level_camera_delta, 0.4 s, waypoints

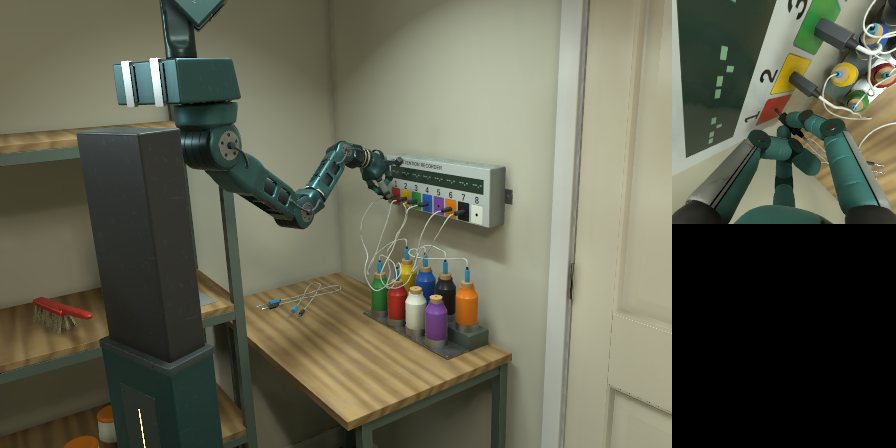R 150 360 1767, 43 81 41, -73 57 -38, 18, tips 0 29 106, 10 6 152, -10 6 152. Base. Camera 755, -1 25 97, 100 5 0

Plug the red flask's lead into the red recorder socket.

R502500501500500500501t500500500i505503498m495503499 B500500500
